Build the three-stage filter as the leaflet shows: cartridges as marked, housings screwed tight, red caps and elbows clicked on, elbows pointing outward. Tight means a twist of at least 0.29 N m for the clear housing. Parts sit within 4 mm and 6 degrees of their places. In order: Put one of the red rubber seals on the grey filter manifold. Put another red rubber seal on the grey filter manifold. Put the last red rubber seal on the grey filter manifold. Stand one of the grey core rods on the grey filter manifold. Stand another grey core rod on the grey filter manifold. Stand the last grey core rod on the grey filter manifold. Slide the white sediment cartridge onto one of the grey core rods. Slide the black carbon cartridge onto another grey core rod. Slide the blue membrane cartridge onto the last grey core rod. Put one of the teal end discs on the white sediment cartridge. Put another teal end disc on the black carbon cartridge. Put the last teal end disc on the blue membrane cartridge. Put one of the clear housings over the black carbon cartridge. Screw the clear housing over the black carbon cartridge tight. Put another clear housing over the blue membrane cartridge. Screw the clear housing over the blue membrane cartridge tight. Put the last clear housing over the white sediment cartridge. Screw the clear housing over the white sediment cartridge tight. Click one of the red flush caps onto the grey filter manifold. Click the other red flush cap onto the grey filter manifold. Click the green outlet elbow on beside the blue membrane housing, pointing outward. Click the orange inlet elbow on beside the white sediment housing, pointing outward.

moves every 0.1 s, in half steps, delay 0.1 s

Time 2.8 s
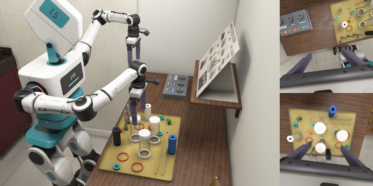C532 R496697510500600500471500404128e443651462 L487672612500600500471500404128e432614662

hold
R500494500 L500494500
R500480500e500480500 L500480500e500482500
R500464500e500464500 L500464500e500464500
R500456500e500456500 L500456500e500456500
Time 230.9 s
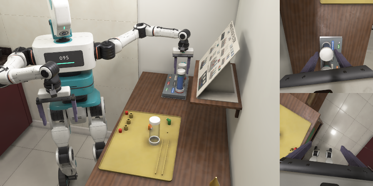C532 R407685483500600500402500481128e339639508 L564703637499600501401500487069e496638668

L500500500501398498500
L500500500501398498500
L500500500500398500500
L500500500500398500500
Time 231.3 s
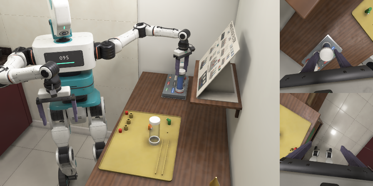C532 R407685483500600500402500481128e339639508 L564703637499600501439500420069e496637668

L500500500500398500500
L500500500501398498500
L500500500503398499500
L500500500500398500500
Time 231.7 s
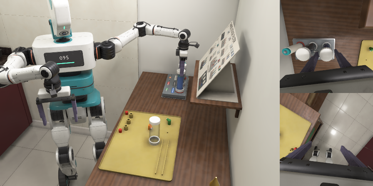C532 R407685483500600500402500481128e339639508 L564703638499600501504501400069e496636667

L500500500500398500500
L500500500501398498500
L500500500501400498500e500498500
L500500500501400498500
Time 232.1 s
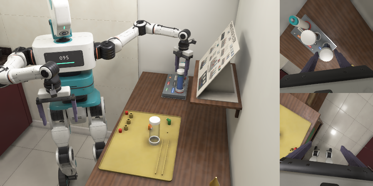C532 R407685483500600500402500481128e339639508 L564703637499600501573501432069e496633667

L501500498501398498500
L500500500500398500500
L500500500500398500500
L500500500501404498483
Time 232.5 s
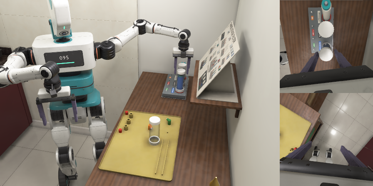C532 R407685483500600500402500481128e339639508 L564703637499600501600501503069e496631666

L500500500501436498500
L499500502500478500500
L500500500500536500500
L500500500499582502500
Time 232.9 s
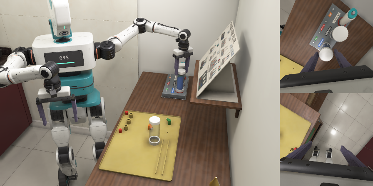C532 R407685483500600500402500481128e339639508 L564703638499600501589500545063e496630666

L502500501499602502500
L500500500497606501500
L500500500497606501493
L500500500499604502500
